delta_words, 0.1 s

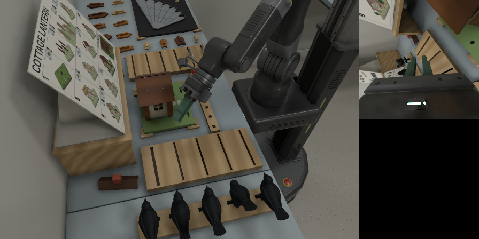R -15 628 525, -56 61 -57, 30 78 54, 15. Base. Camera 763, -1 77 63, 100 2 0

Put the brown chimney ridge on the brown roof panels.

R left 7 down 2 near 18 tipaway 2 cw 3 tipright 7 B500500500
